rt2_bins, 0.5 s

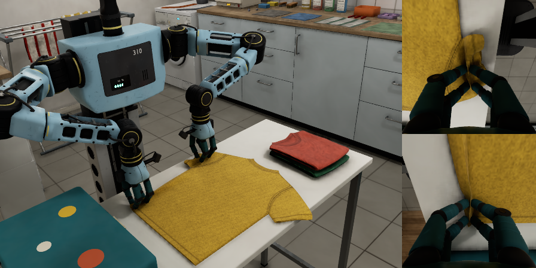R 369 -169 17, 0 0 -100, 100 0 0, 0, tips 19 -6 131, 19 10 131, -19 9 132, -19 -8 133. L 316 127 17, 0 0 -100, -100 0 0, 1, tips 19 7 132, 19 -10 132, -19 -5 132, -19 13 131. Base. Camera 1182 -567 688, -69 55 -47, 65 76 -6

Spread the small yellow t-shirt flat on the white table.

0 129 128 133 128 132 128 255 128 139 118 128 114 111 128 114 110 128 142 109 129 128 138 128 132 128 255 128 104 109 128 164 97 128 159 96 128 93 100 128 128 128
